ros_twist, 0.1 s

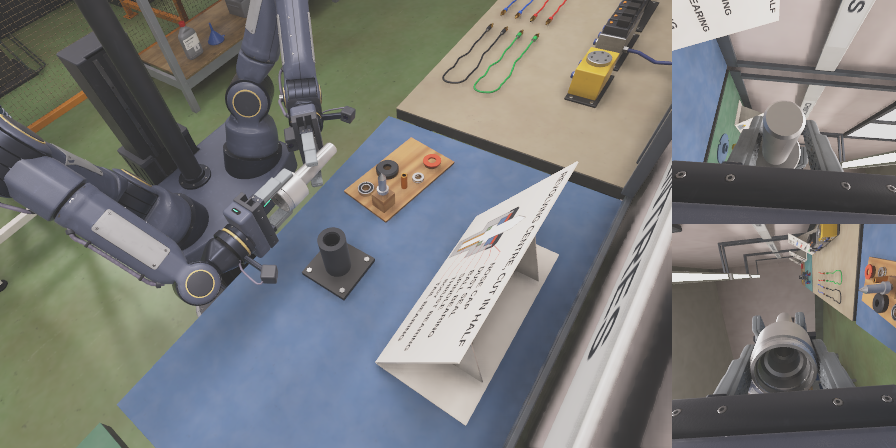R 422 -29 284, 3 100 4, 0 4 -100, 58. L 437 24 291, 72 -70 0, 0 0 100, 42. Base. Camera 850 -328 832, -45 41 -79, 79 60 -14

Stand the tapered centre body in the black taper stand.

right_twist: {linear: {x: 0.000, y: 0.000, z: 0.000}, angular: {x: 0.00, y: 0.00, z: 0.00}}
right_gripper: {position: 0.046}
left_twist: {linear: {x: 0.000, y: 0.000, z: 0.000}, angular: {x: 0.00, y: 0.00, z: 0.00}}
left_gripper: {position: 0.042}
cmd_vel: {linear: {x: 0.000, y: 0.000}, angular: {z: 0.00}}
